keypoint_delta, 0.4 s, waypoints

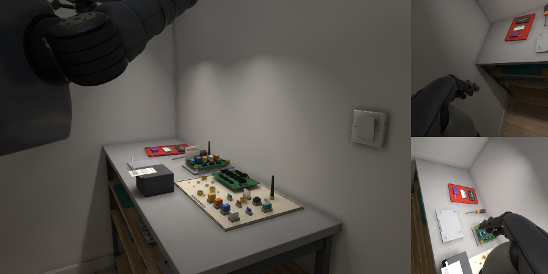R -335 -39 949, 0 100 0, 33 0 94, 96, tips 15 -12 123, 21 106 124, 4 106 125, -13 107 122, -28 104 102. L -739 16 1050, 0 100 0, -33 0 -94, 96, tips 15 12 123, 21 -106 124, 4 -106 125, -13 -107 122, -28 -104 102. Base. Camera 414, 0 21 98, 100 0 0

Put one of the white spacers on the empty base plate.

R499499497500500500500499500 L499499497500500501500500501 B533500500
